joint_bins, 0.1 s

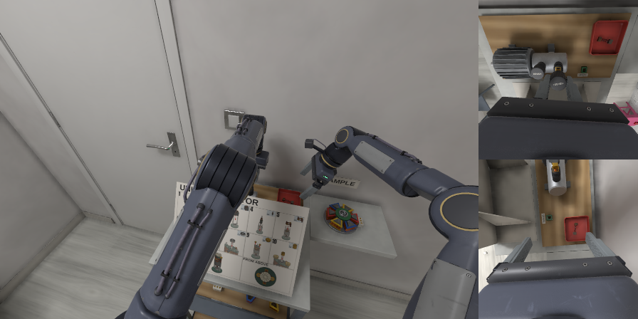R joints 4 51 25 60 -15 72 -73, 605 -78 212, -1 42 -91, 100 1 -1, 110. L joints -34 59 -48 57 21 77 173, 608 116 195, 0 0 -100, -10 -100 0, 30. Torso joints 584. Base. Camera 57 21 748, 74 19 -64, 25 -97 0

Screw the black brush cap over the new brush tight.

128 128 128 128 128 128 128 254 128 129 128 130 128 126 128 1 128 128 128 128
